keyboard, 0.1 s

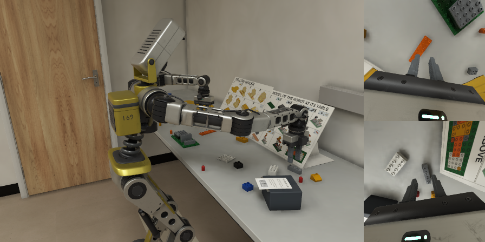R 461 580 1171, -1 100 0, 86 1 52, 36. L 112 532 1685, 0 100 0, -83 0 56, 24. Base. Camera 644, -1 32 95, 100 4 0

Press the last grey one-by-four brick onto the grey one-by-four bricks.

-
